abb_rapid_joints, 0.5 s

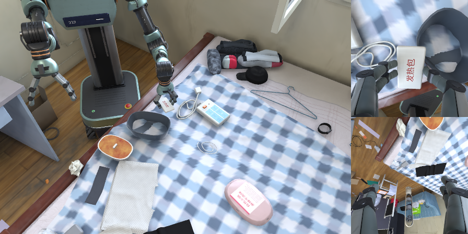R joints 80 -15 55 -10 -106 -81, 737 -102 509, 50 0 -87, 0 100 0, 126, tips 0 -75 146, 12 74 147, -12 74 147. L joints 16 19 98 20 -111 111, 498 339 121, 5 0 -100, 31 -95 1, 50, tips 0 36 145, 12 -32 146, -12 -31 146. Torso joints 487. Camera 1536 213 1309, -62 10 -78, 18 98 -1
T_ROB_R: MoveAbsJ [79.8,-15.0,55.4,-10.0,-106.0,-81.1], vmax, fine, tool0;
T_ROB_R: g_MoveTo 126.1;
T_ROB_R: Set_thumb [0.0,-74.9,145.6];
T_ROB_R: Set_index [11.5,73.6,146.7];
T_ROB_R: Set_middle [-11.5,73.6,146.7];
T_ROB_L: MoveAbsJ [16.1,19.2,98.4,19.9,-110.9,110.9], vmax, fine, tool0;
T_ROB_L: g_MoveTo 50.1;
T_ROB_L: Set_thumb [0.0,35.6,144.9];
T_ROB_L: Set_index [11.5,-31.7,146.0];
T_ROB_L: Set_middle [-11.5,-31.4,145.9];
Set_torso [486.9];

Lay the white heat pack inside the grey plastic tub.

T_ROB_R: MoveAbsJ [79.7,-15.0,55.6,-10.1,-106.1,-81.1], vmax, fine, tool0;
T_ROB_L: MoveAbsJ [28.5,1.2,82.4,0.9,-110.2,111.7], vmax, fine, tool0;
T_ROB_L: g_MoveTo 35.4;
T_ROB_L: Set_thumb [0.0,9.9,138.1];
T_ROB_L: Set_index [11.5,-11.4,141.0];
T_ROB_L: Set_middle [-11.5,-11.1,140.9];
